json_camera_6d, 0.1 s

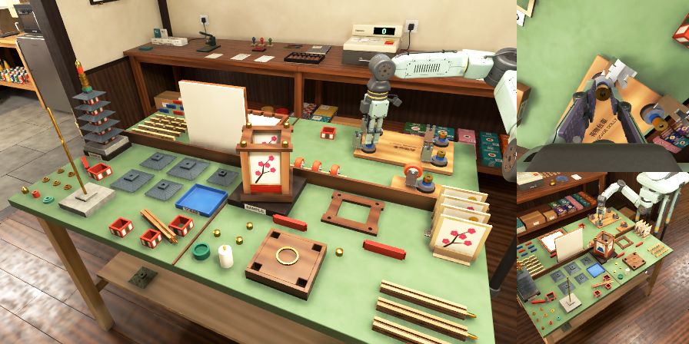R 398 -126 1160, 5 82 56, -9 -56 82, 23. Base. Camera 642, -5 -83 -56
{"arm": {"position": [0.398, -0.126, 1.160], "rotation": [-0.995, 0.091, -0.049, -0.092, -0.559, 0.824], "gripper": 0.023}, "base": [0.000, 0.000, 0.000]}

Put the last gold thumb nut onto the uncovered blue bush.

{"arm": {"position": [0.399, -0.126, 1.160], "rotation": [-0.896, -0.210, 0.392, 0.442, -0.519, 0.732], "gripper": 0.014}, "base": [0.000, 0.000, 0.000]}
